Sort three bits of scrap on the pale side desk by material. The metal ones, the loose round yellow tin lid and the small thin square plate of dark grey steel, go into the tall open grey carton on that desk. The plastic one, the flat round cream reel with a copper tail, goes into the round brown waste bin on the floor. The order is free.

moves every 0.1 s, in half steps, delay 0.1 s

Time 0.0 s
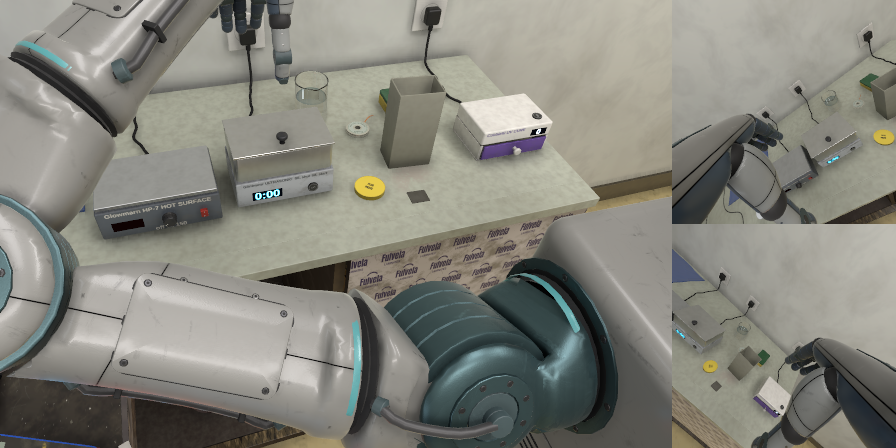C548 R577555405501600500460500592093t515490622i521603619m504605623r487605619l472601598e665541360 L482577383500600499541499409093t515510622i521397619m504395623r487394619l472398598e454561288

hold
R500504500 L500504500
R500516500e500516500 L500516500e500516500
R500530500e500532500 L500530500e500532500
R500542500e500542500 L500544500e500542500
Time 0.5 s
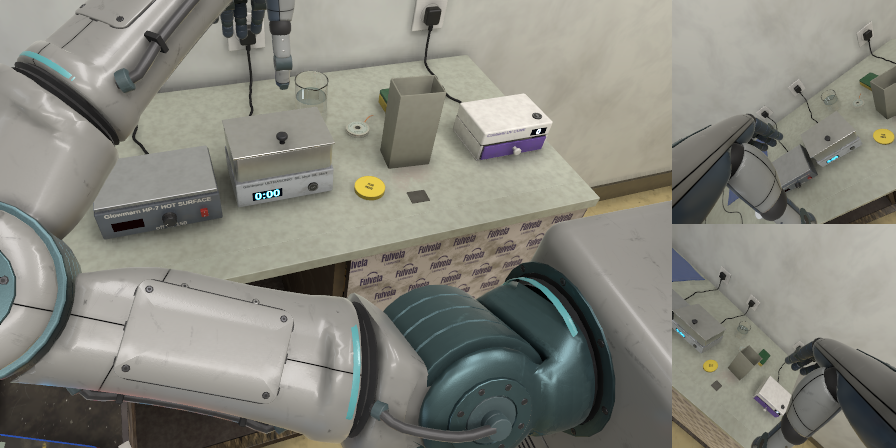C548 R577558405501600500460500592093t515490622i521603619m504605623r487605619l472601598e665542360 L482579383500600499541499409093t515510622i521397619m504395623r487394619l472398598e454562287

R499552502e502546501 L499552502e499546497
R500552500e502546501 L500550500e498546499
R500542500e500540500 L500540500e500542500
R500540500e500540500 L500540500e500542500
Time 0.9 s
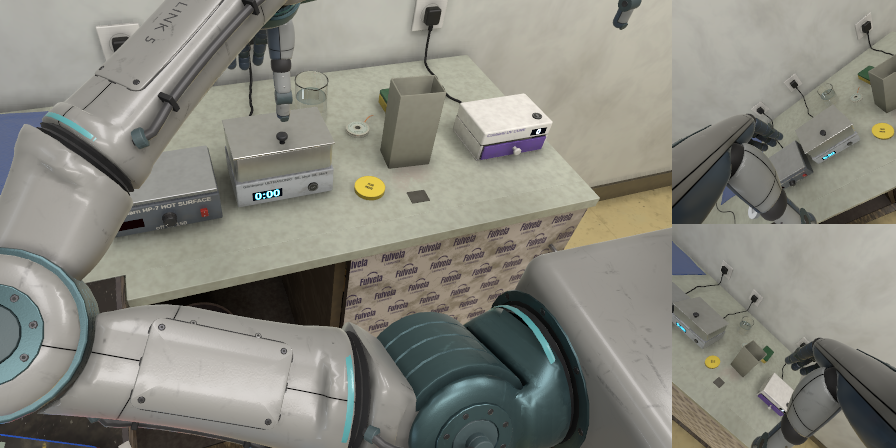C548 R577568405501600500460500592093t515490622i521603619m504605623r487605619l472601598e665552360 L482590383500600499541499409093t515510622i521397619m504395623r487394619l472398598e454572287

R500538500e500540500 L500538500e500540500
R500540500e500540500 L500542500e500540500
R500540500e500540500 L500540500e500540500
R500538500e500538500 L500538500e500538500
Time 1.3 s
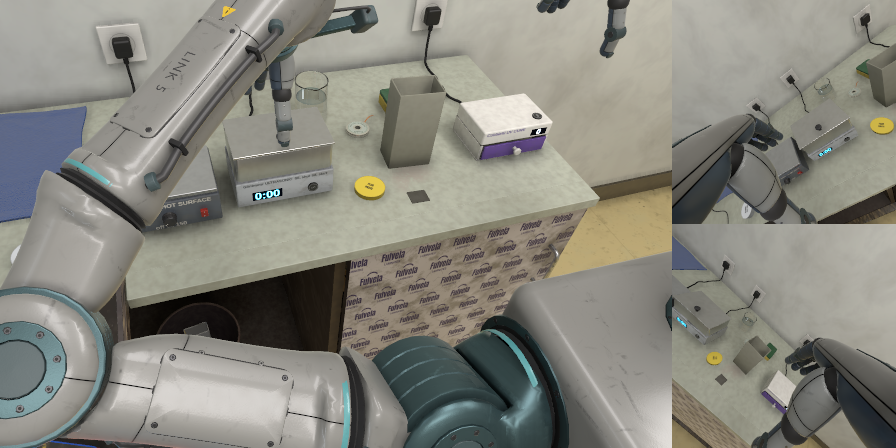C548 R577577405501600500460500592093t515490622i521603619m504605623r487605619l472601598e665561360 L482599383500600499541499409093t515510622i521397619m504395623r487394619l472398598e454581287

R500528500e498534499 L500528500e502534501
R500516500e496526498 L500516500e504524502
hold
hold
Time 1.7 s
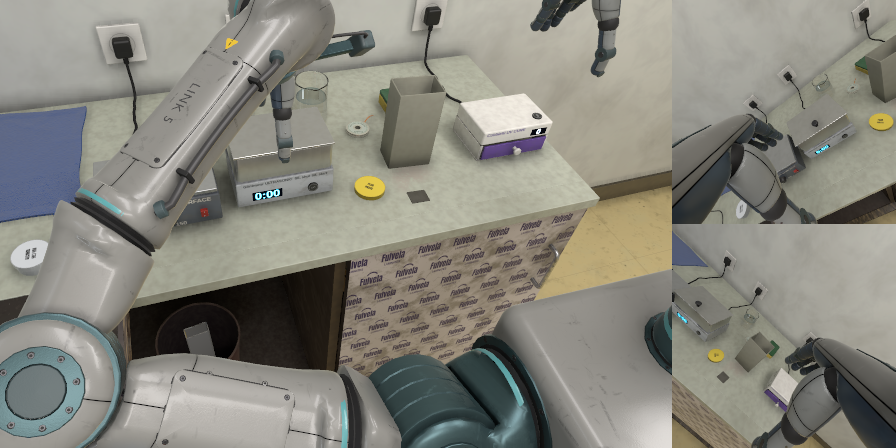C548 R577583405501600500460501592093t515490622i521603619m504605623r487605619l472601598e665569360 L482604383500600499541499409093t515510622i521397619m504395623r487394619l472398598e454589288

hold
hold
L500502500
Lm500501500
Li498500500m500515501r500508502l500502501
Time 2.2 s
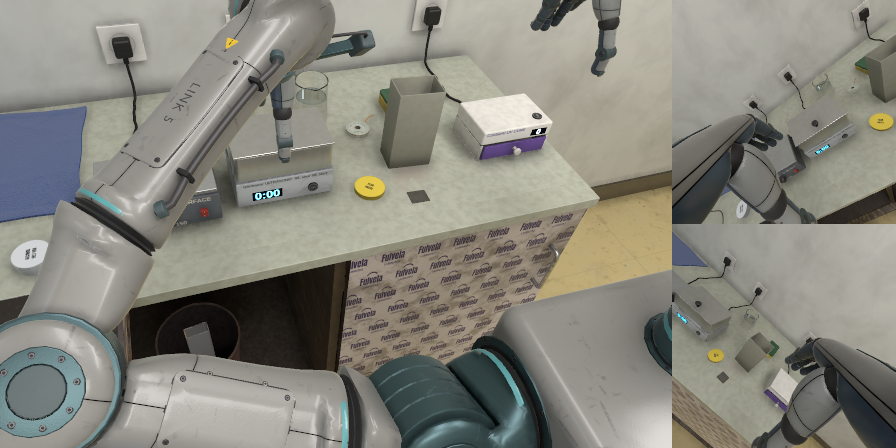C548 R577582405501600500460500592093t515490622i521603619m504605623r487605619l472601598e665569360 L482604383500600499541499409093t515510622i521397619m504395623r487394619l472398598e454589288

Li496500500m500539494r500536501l501519507
Li495500500m501557477r501558485l504543503
Lm502550466r503560464l508560482
Lm502529471r504537462l509548467
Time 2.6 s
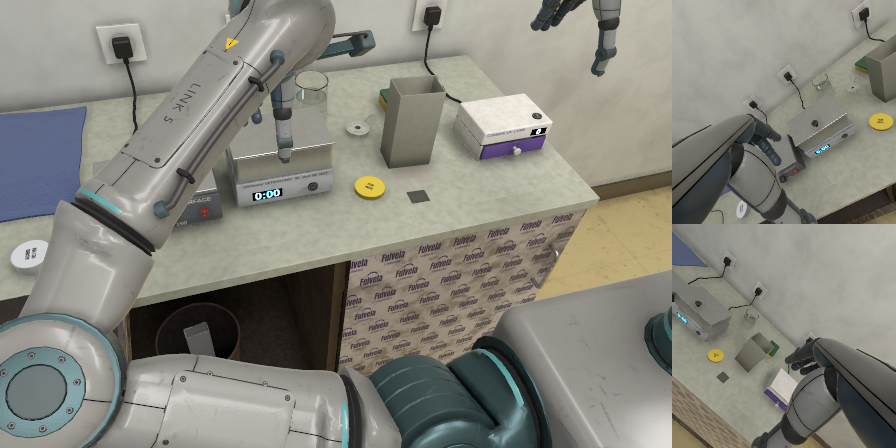C548 R577582405501600500460500592093t515490622i521603619m504605623r487605619l472601598e665569360 L482604383500600499541499409070t515510622i516397619m505453604r489453606l476442602e454589288

Lr503515473
Lm501503494l503506487
Lr500501495
R504496500 L507508503499500502500l501501498
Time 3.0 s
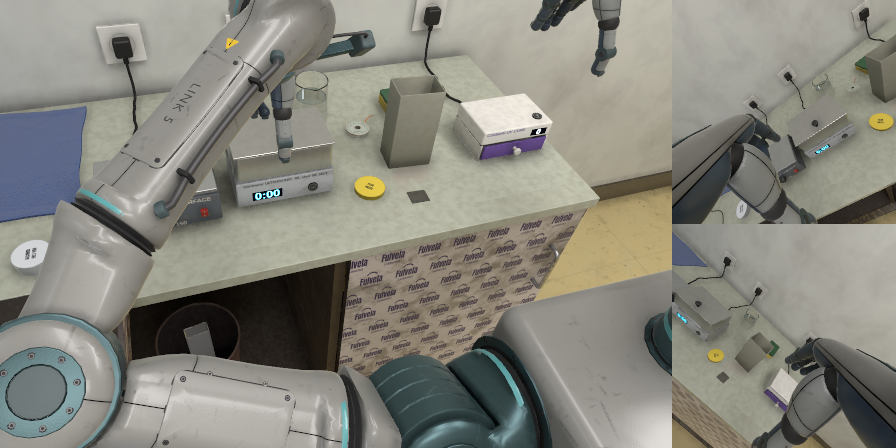C548 R577582405501600500460500592093t515490622i521603619m504605623r487605619l472601598e665569360 L482604383500600499541499409065t515510622i516397619m507464588r491468580l481467574e454589288

R513488501498502499500 L520518509498500504500r500501498
R524478506498506499500 L540536517496502505500
R535468509496508498500 L559552525493504506500l501500499
R547458512494510498500 L569562532492506508500r500500499
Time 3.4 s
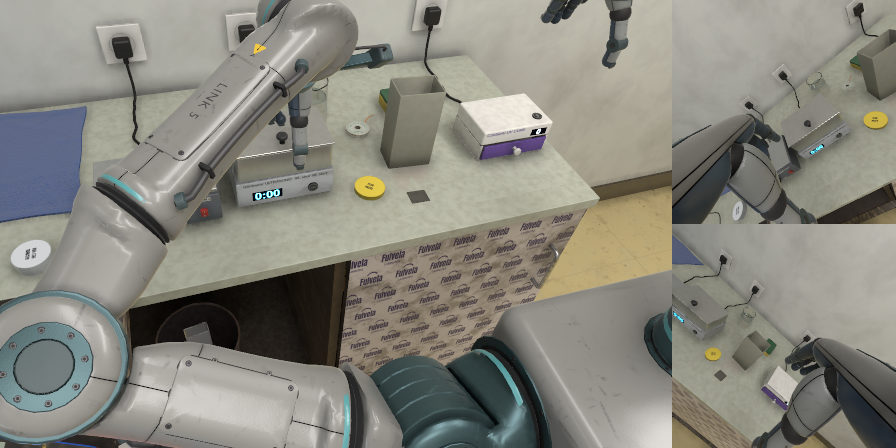C548 R581579406501600499462502593093t515490622i521603619m504605623r487605619l472601598e665568359 L488610386497600497540498408065t515510622i516397619m507464587r491469579l481468572e455586290

R554452512494510498500 L573564534495508507500
R555446513494512498500e500490491 L573566534497512503500e518480560
R555448513494512498500e496496500 L570564535497512501500e517488562
R551450513494510498500e494494499 L572566535496514498500e522490564
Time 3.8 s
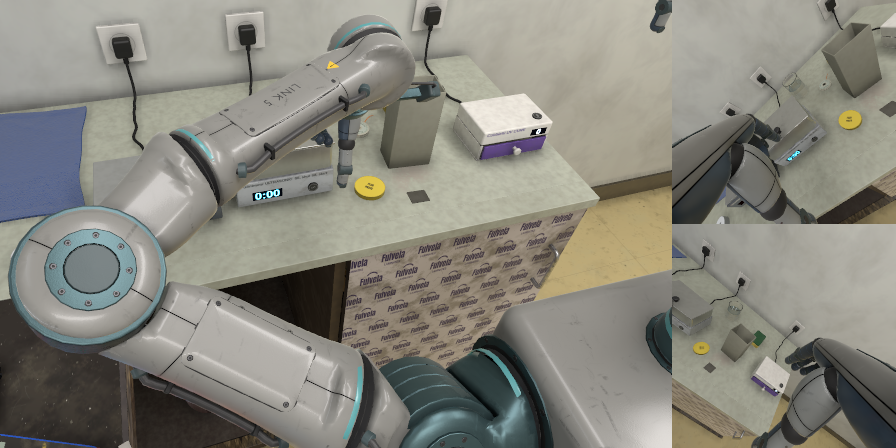C548 R594566409502600494471507596093t515490622i521603619m504605623r487605619l472601598e665566356 L506626394492599493532496405065t515510622i516397619m507464587r491469578l481468571e460579306

R545458511496510498500e492490494 L569564537496516498500e524492565
R536464507496508498500 L569562537499516497500e524500565
R526474505498506499500 L570564535500516496500e526508566
R514488504 L566564535500516496500e526514561
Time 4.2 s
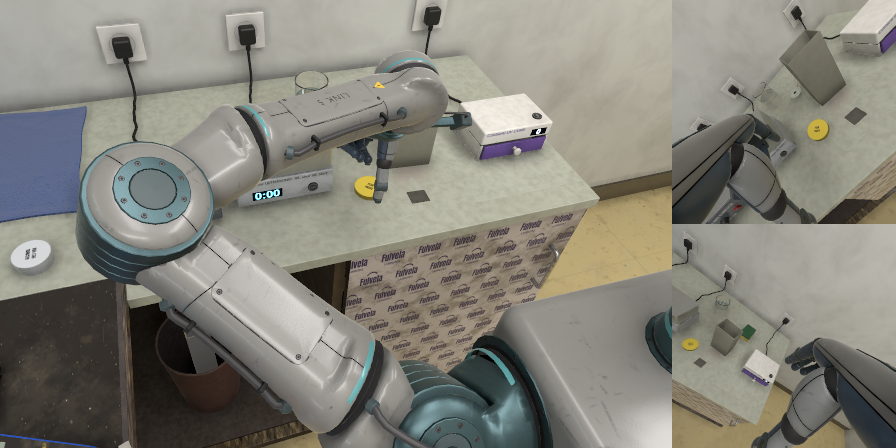C548 R602559410502600491477510597093t515490622i521603619m504605623r487605619l472601598e664564355 L519638401493599491522493403065t515510622i516397619m507464587r491469578l481468571e465578317

L567566538501518494500
L567568538499518493500
L561568535499518493500
L554562532501516492500e522536549
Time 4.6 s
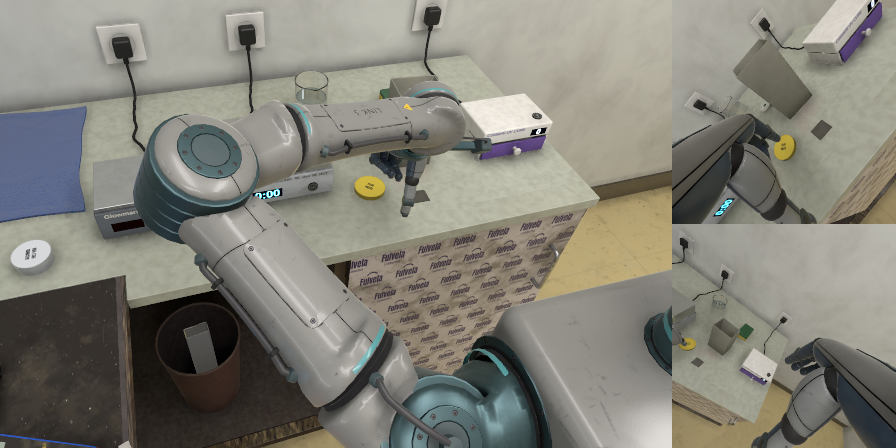C548 R603558411502600491478509597093t515490622i521603619m504605623r487605619l472601598e664564355 L536655409496599490507490401065t515510622i516397619m507464587r491469578l481468571e473583334

L543556527501514492500e517538540
L531542520501508494500e512528527
L519528512502504496500
L508514506501502498500
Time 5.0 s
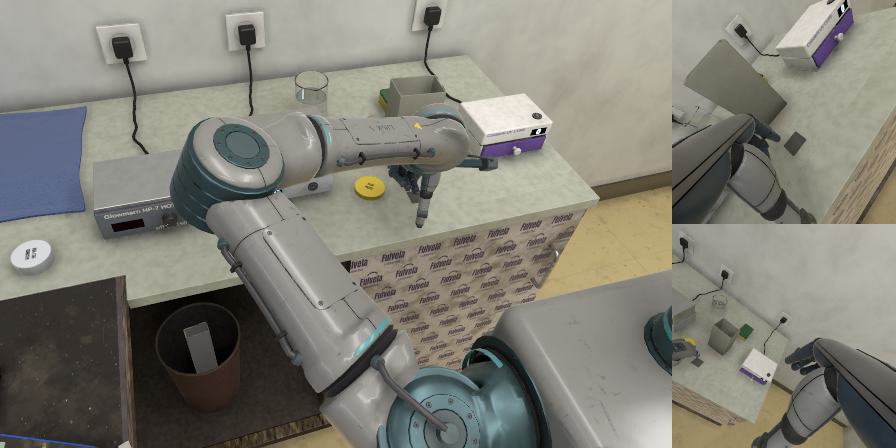C548 R603558411502600491478509597093t515490622i521603619m504605623r487605619l472601598e664564355 L543664413499599490500490401065t515510622i516397619m507464587r491469578l481468571e476588340

L501504503
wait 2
L500500500
L501502498
L503506499
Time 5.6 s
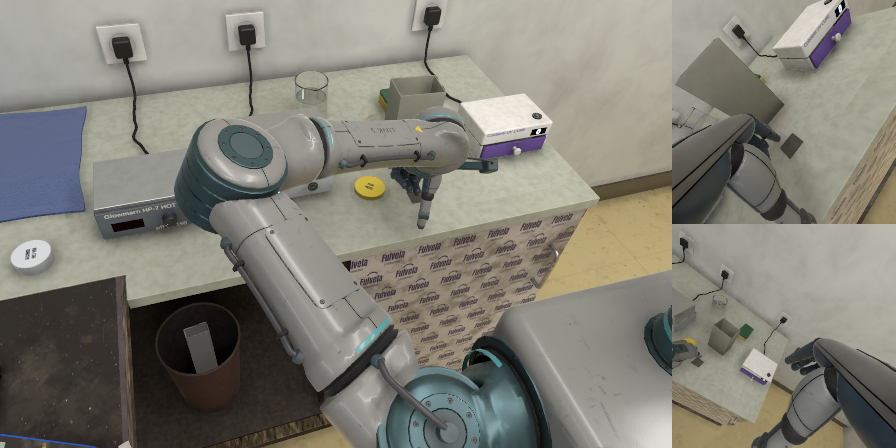C548 R603558411502600491478509597093t515490622i521603619m504605623r487605619l472601598e664564355 L544665414500600490499490400065t515510622i516397619m507464587r491469578l481468571e477589341

L503506499
L503506499
L503508497
L505508498
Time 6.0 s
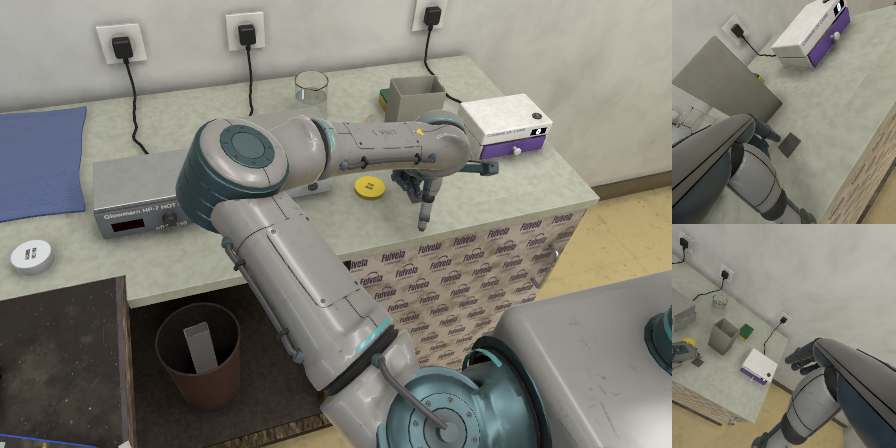C548 R603558411502600491478509597093t515490622i521603619m504605623r487605619l472601598e664564355 L544667413500600490499490400065t515510622i516397619m507464587r491469578l481468571e477590342

L503508497
L501510498
L500512500
L499512502
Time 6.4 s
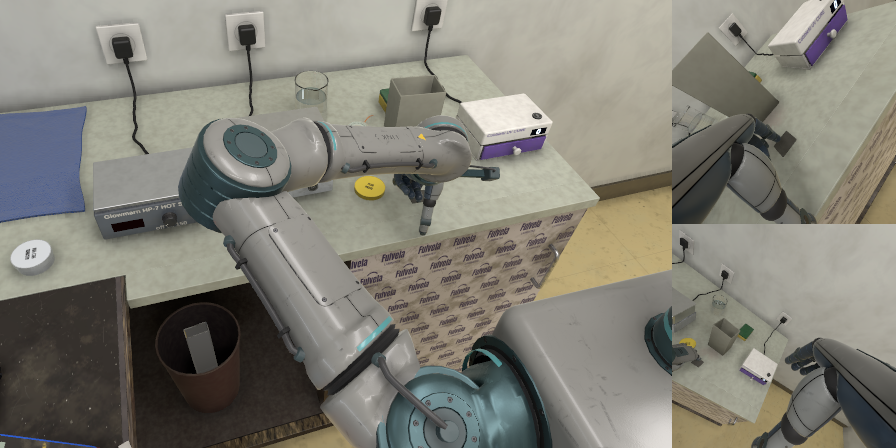C548 R603558411502600491478509597093t515490622i521603619m504605623r487605619l472601598e664564355 L545669413500600490499490400065t515510622i516397619m507464587r491469578l481468571e478590342

L500512500
L500512500
L500512500
L500500500
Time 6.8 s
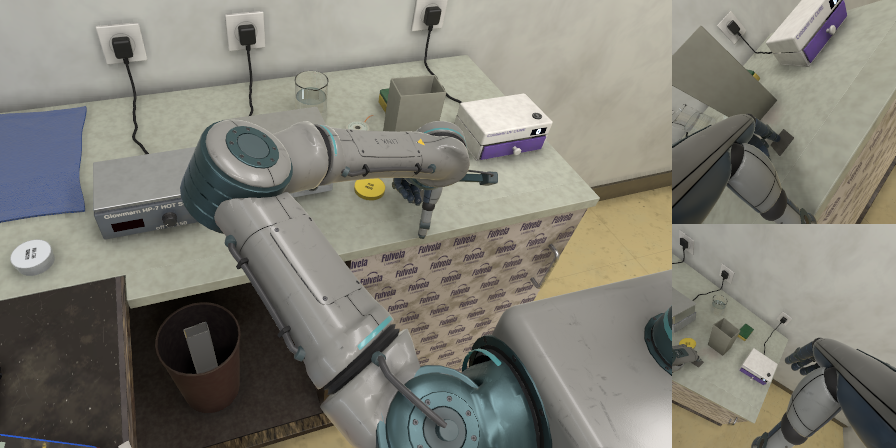C548 R603558411502600491478509597093t515490622i521603619m504605623r487605619l472601598e664564355 L545671413500600491499491400065t515510622i516396618m507464587r491469578l481468571e478591343

hold
hold
hold
hold
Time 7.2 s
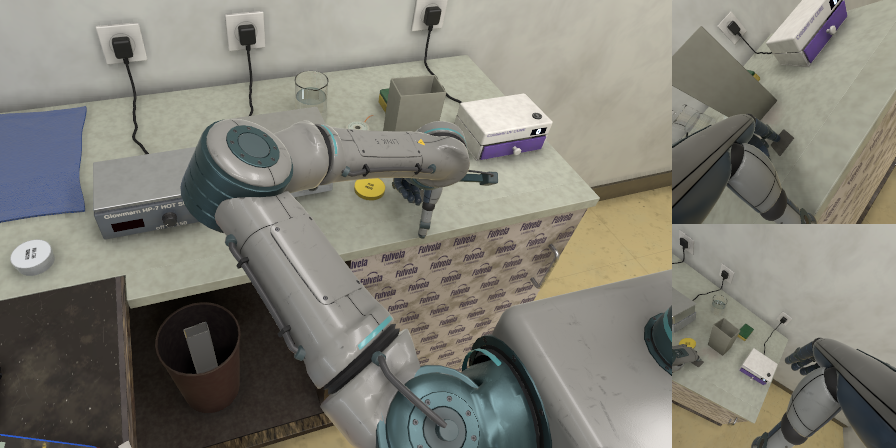C548 R603558411502600491478509597093t515490622i521603619m504605623r487605619l472601598e664564355 L545671413500600491499491400065t515510622i516396618m507464587r491469578l481468571e478591343

hold
L501502498
L508506491
L519512482501500498500
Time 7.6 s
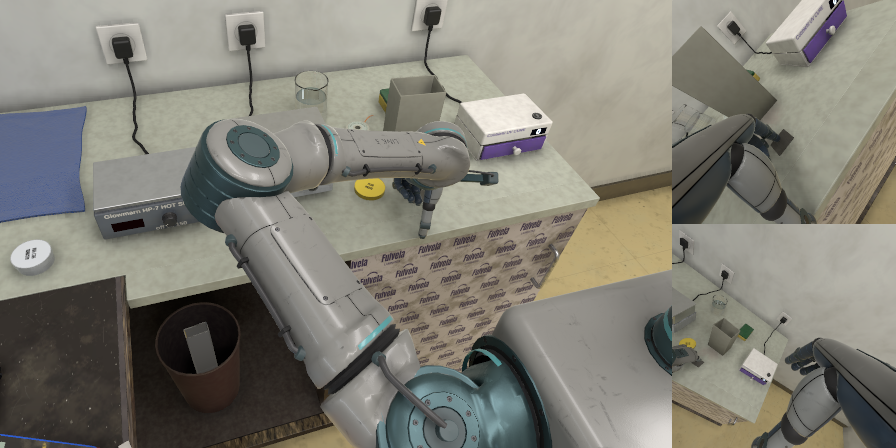C548 R603558411502600491478509597093t515490622i521603619m504605623r487605619l472601598e664564355 L546671412500600491499491400066t515510622i515396618m507464587r491469578l481468571e478590343

L527516473512500498500i500502501
L534520467522500501500
L539524460528502501500i502504502e506516511
L542524457530502500500i502505502
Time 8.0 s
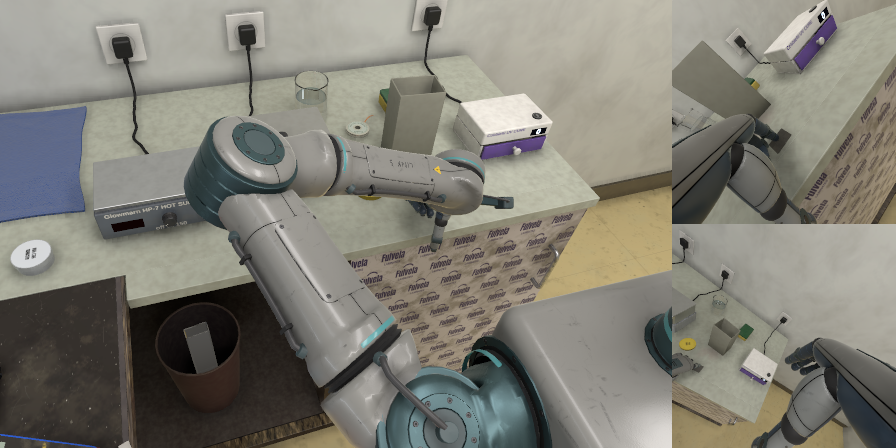C548 R603558411502600491478509597093t515490622i521603619m504605623r487605619l472601598e664564355 L552673407499600507499507400066t515510622i514394617m507464587r491469578l481468571e479591344

L545524456531500498500
L545524461531500498500t500499500
L543520466533502499500t500494501i501509503m500501498r500500498l501500499
L539518471533502499500t500488502i501514504m500502496r500501496l502501496
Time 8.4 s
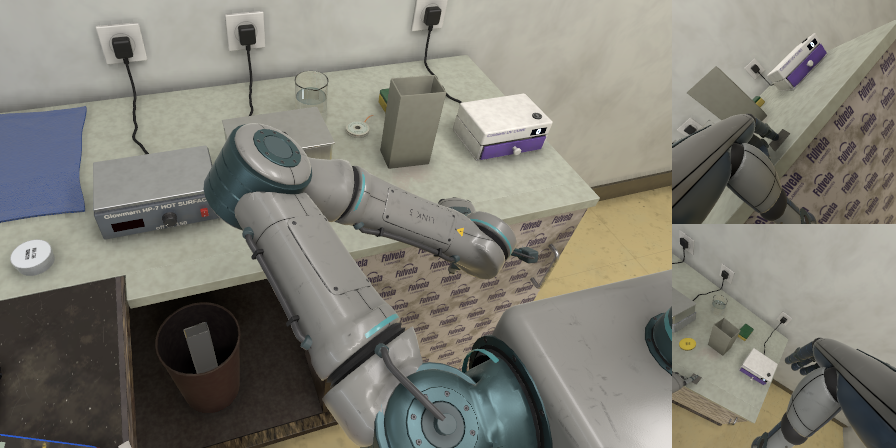C548 R603558411502600491478509597093t515490622i521603619m504605623r487605619l472601598e664564355 L560677400500596529499529404066t515509622i515393617m507464587r491469578l481468571e483595348

L531516479529500497500t500485502i500517505m500502496r500501496
L525514483527500499500t500492501i500512503m500502496r500501496l502501496
L516510489520500500500t500493500i501513503m500502496r500501496l502501496
L507508499512500498500t500496499m500502496r500501496l502500496
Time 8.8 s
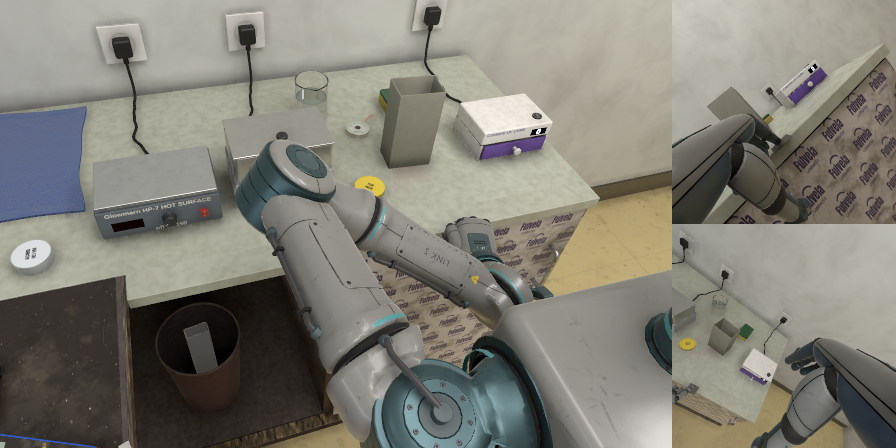C548 R603558411502600491478509597093t515490622i521603619m504605623r487605619l472601598e664564355 L566678397501586550499550414047t515496624i514402620m507466582r492470574l483469566e489605354

L503506503509502500500t500500499i501507502m500501496r500501496l501500496
L500506504508502501500m500501496r500501496
L500506504509500500500t500503500m500500498r500500496l500499499
L501504507507500499500m500499498
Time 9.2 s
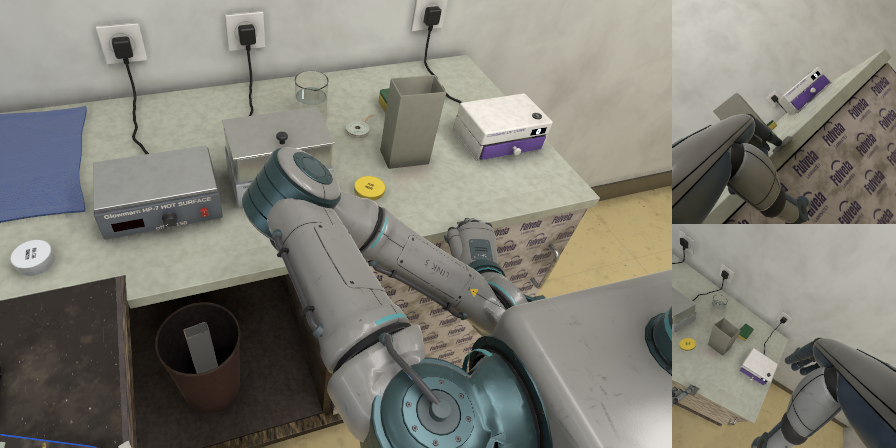C548 R603558411502600491478509597093t515490622i521603619m504605623r487605619l472601598e664564355 L567678398501582558499558418044t515495623i515405621m507468577r492471570l483470562e491608355

L501502507506500501500m500499499
L499502506509500500500t500495499i501508501m500499500r500500499l501500501
L500502504509500500500
L499500506509500500500t500495499i500507501
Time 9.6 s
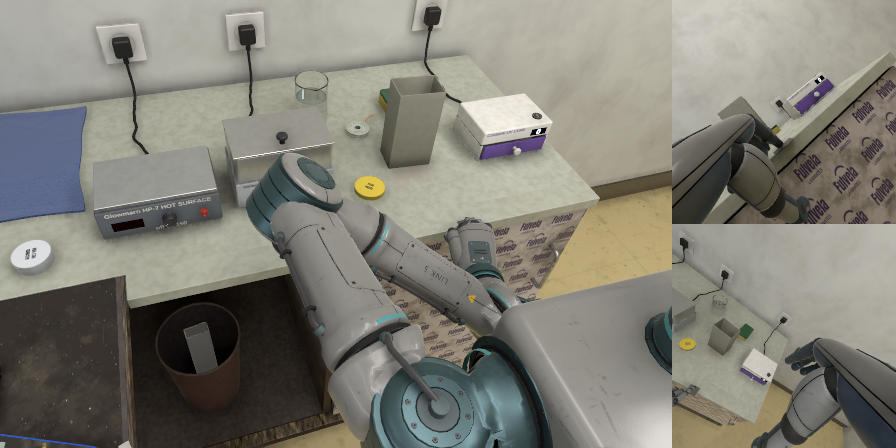C548 R603558411502600491478509597093t515490622i521603619m504605623r487605619l472601598e664564355 L567678399501577564499564423039t515492623i515409622m507467576r492471569l483469561e492611356

L499500506507500499500t500491499i500513502l501500502
L500500504506500501500t500492499
L500500504506500501500t500493499
L500502504507500499500t500497500
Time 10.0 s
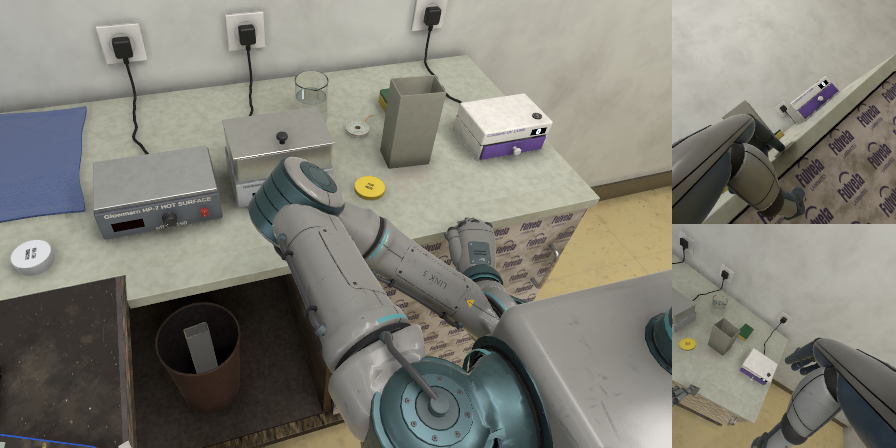C548 R603558411502600491478509597093t515490622i521603619m504605623r487605619l472601598e664564355 L567677400501574568499568426028t515484622i515416623m507467577r492471569l483469562e492612356

L499502506507500499500
L499502506506500501500
L500500504506500501500t500499500i500506500
L499500506506500501500
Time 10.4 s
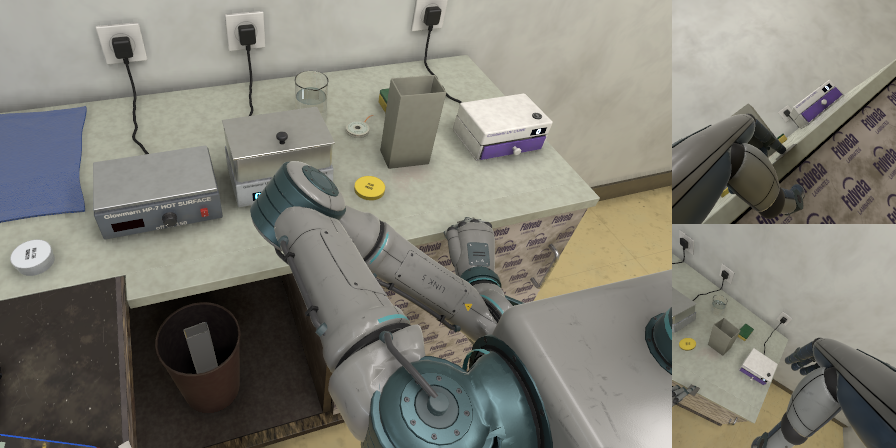C548 R603558411502600491478509597093t515490622i521603619m504605623r487605619l472601598e664564355 L567677402501569572499572431024t515482622i515420623m507467577r492471569l483469562e493614356

L501500507504500500500t500498499i500505500
L501500507504500500500t500497499i500505500
L499500506504500500500t500497500i500505500
L499498506504500500500t500498500i501505500
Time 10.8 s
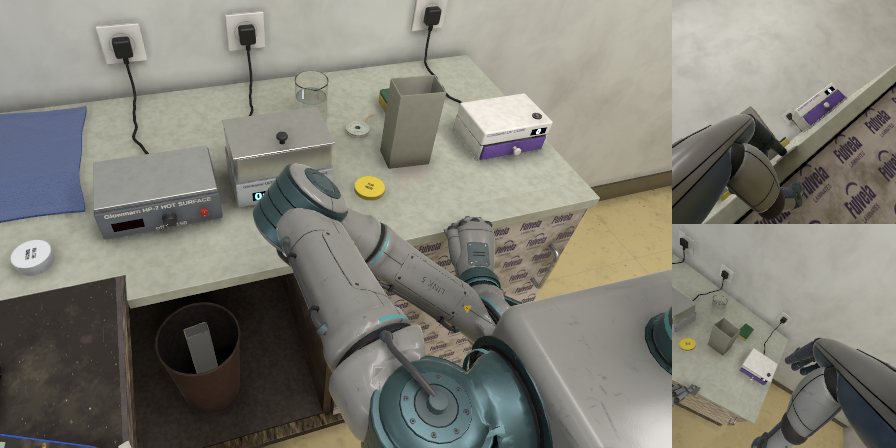C548 R603558411502600491478509597093t515490622i521603619m504605623r487605619l472601598e664564355 L567676403501566575499575434019t515479621i515423623m507467577r492471569l483469562e493615356

L499498506504500500500t500492499i501511499
L499498506t500492499
L501498503
L500498500t500496500i500507499m500500501r499500499
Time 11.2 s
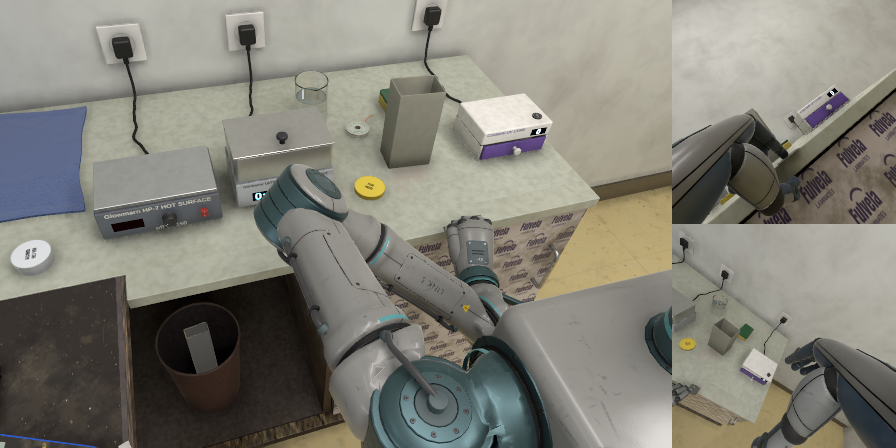C548 R603558411502600491478509597093t515490622i521603619m504605623r487605619l472601598e664564355 L567676404501564576499576436009t515472620i516429623m507467577r492471569l483469562e493615356

L501498498i500507499r499500500
L501498498t500498500
L501498498t500498500i501506500m500500501
L500496500
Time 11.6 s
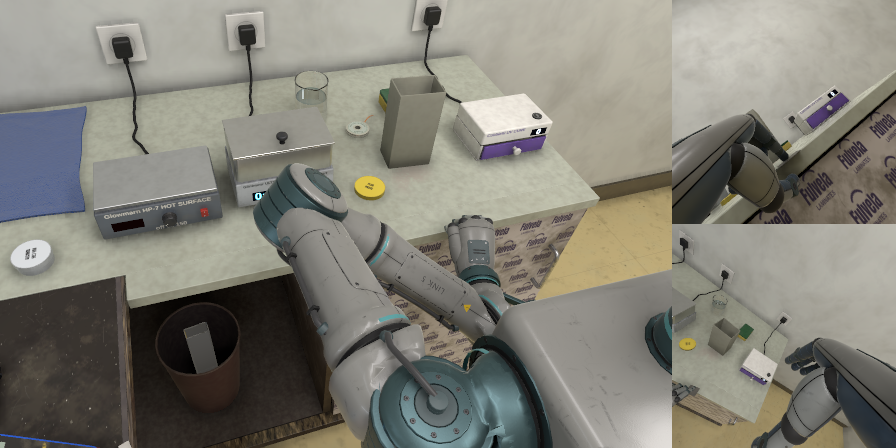C548 R603558411502600491478509597093t515490622i521603619m504605623r487605619l472601598e664564355 L567675404501565576499576435005t516469620i515432622m507467577r492471570l483469562e493615356

L500496500t500497499i501506499
L501496498t500496500i500507499
Lt500496500i500506499
L500498500t500497500
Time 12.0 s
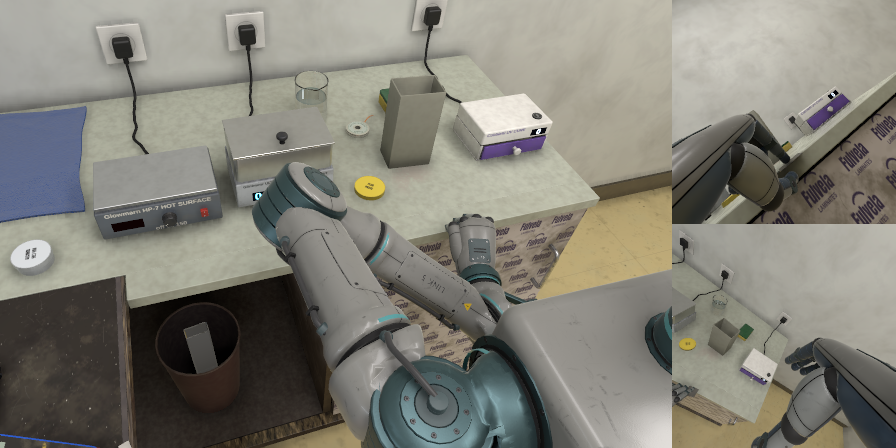C548 R603558411502600491478509597093t515490622i521603619m504605623r487605619l472601598e664564355 L567674404501565576499576435000t516466620i516437622m507467578r492471570l483469562e493615356

L500496500t500496500i501506499
Lt500495499i501507498
L501496498t500495499i501507498
Lt500496499
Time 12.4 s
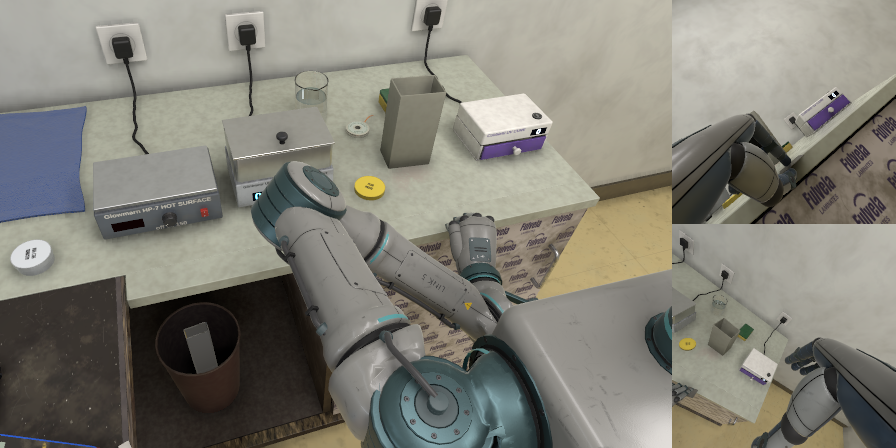C548 R603558411502600491478509597093t515490622i521603619m504605623r487605619l472601598e664564355 L567673403501565576499576435000t516461620i516443621m507467578r492471570l483469562e493614356

L500496500t500496499i501505499
L500496500t500495499i501506499m500500499r500500498
L501496498t500494498i501507498m500500498r500500497l501500499
Lt501491498i502510497m500500497r500500496
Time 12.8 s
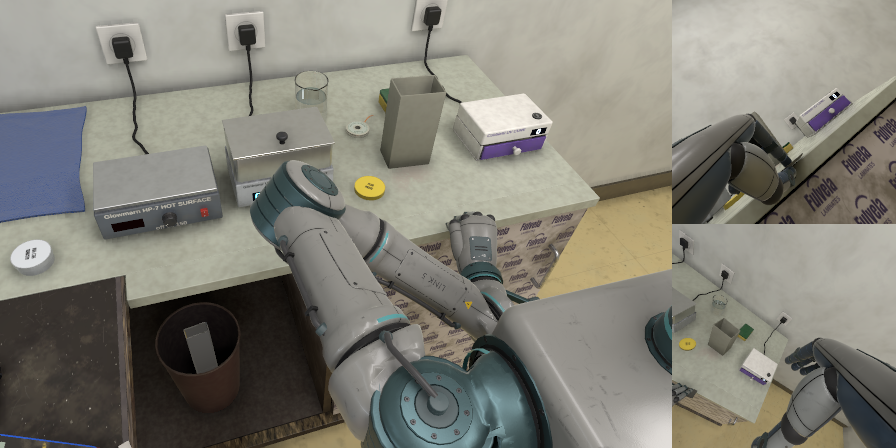C548 R603558411502600491478509597093t515490622i521603619m504605623r487605619l472601598e664564355 L567672403501565576499576435000t516459620i517444621m507467578r492471570l483469562e492614356

L500498500t501489497i502511496m500501496l501500498
Lt501489496i502512496m500501496r500500496l501500498
Lt501488495i502514495m500501496r500500496l500500498
Lr500500496l500500498
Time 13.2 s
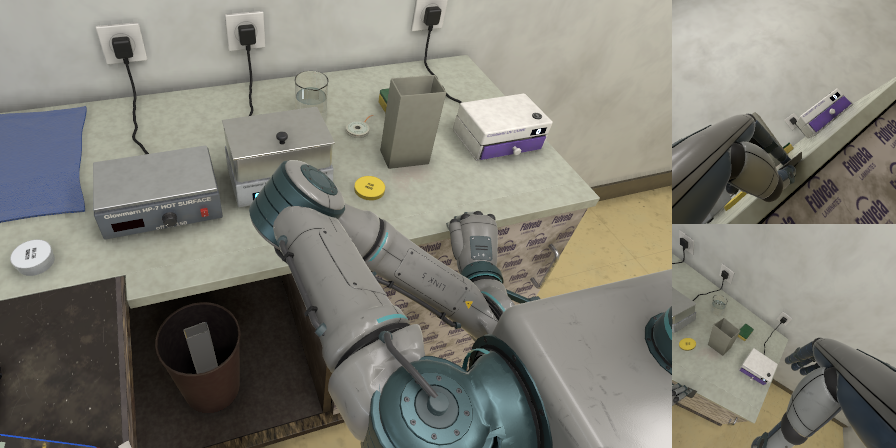C548 R603558411502600491478509597093t515490622i521603619m504605623r487605619l472601598e664564355 L567672403501565576499576435000t516457620i517445621m507467573r492471567l483470559e492614356

L500498500m500500497
L501484503500498500500t501488495
L502464505497494501500
L500444515492482503500
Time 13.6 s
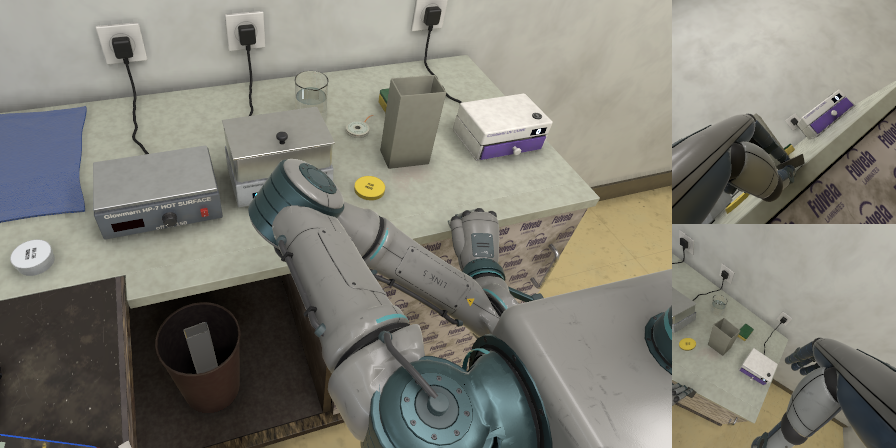C548 R603558411502600491478509597093t515490622i521603619m504605623r487605619l472601598e664564355 L567670404501565576500576435000t516457620i517446621m507467570r492471564l482470557e492613356

L497428527488472503500
L495432531486470503500
L493436536484470502500
L491442540483470499500
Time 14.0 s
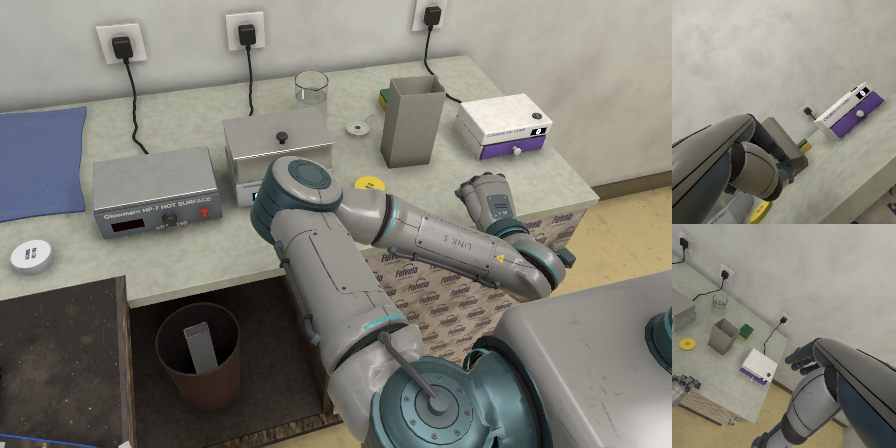C548 R603558411502600491478509597093t515490622i521603619m504605623r487605619l472601598e664564355 L566655409485572568512570429000t515457620i517446621m507467570r492471564l482470557e492612356

L488440543481470498500
L484438547480472496500
L477434553479474493500
L469428561478476490500t503488495i502512495r500500498e514472504
